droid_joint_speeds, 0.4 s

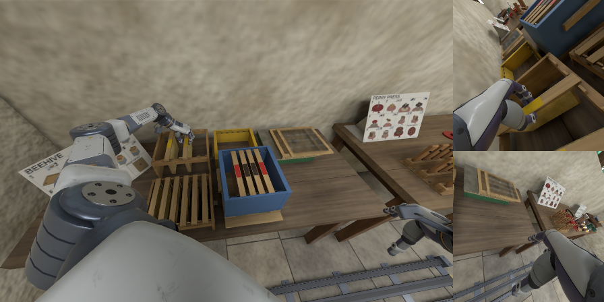R joints 27 43 -20 131 36 -100 41, 481 -240 304, 0 0 -100, 100 0 0, 96, tips 15 -12 123, 24 106 124, 7 107 125, -10 40 66, -22 39 60. L joints 43 71 -55 51 124 -64 -87, 501 607 158, 3 4 -100, -68 74 1, 19, tips 15 -30 124, 24 -64 125, 6 -64 125, -10 -40 64, -21 -39 58. Torso joints 790. Base. Head 36 46. Camera 116 47 743, 57 40 -72, 58 -81 0

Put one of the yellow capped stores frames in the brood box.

[-0.01, 0.01, 0.01, 0.00, 0.00, 0.01, 0.00, 0.00, 0.000, 0.000, 0.000, 0.000, 0.000, 0.000, 0.000, 0.000, 0.000, 0.000, 0.000, 0.000, 0.000, 0.000, 0.000, 0.01, 0.07, 0.01, 0.10, -0.01, -0.01, 0.07, 0.97, 0.004, -0.021, -0.011, -0.001, 0.012, -0.004, -0.001, 0.012, -0.005, 0.000, 0.000, -0.008, 0.002, -0.001, -0.007, 0.000, 0.000, 0.000, 0.000, 0.00, 0.00]
